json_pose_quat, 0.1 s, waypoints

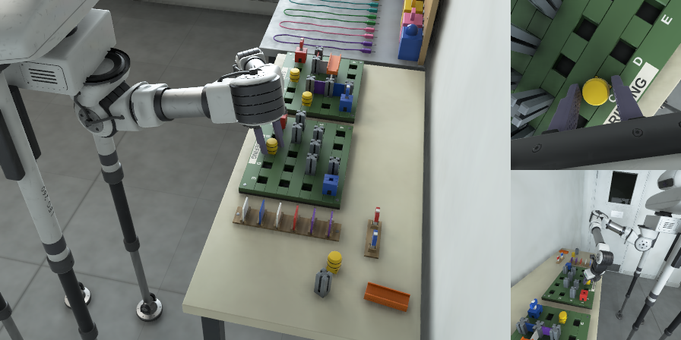R 564 215 856, 31 -28 -91, -72 -70 -3, 40. Base. Camera 759 -872 1807, -16 71 -69, 98 22 0
{"arm": {"position": [0.564, 0.215, 0.856], "rotation": [0.068, 0.898, -0.383, 0.203], "gripper": 0.040}, "base": [0.000, 0.000, 0.000]}

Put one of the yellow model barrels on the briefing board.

{"arm": {"position": [0.563, 0.212, 0.854], "rotation": [0.069, 0.899, -0.383, 0.200], "gripper": 0.041}}
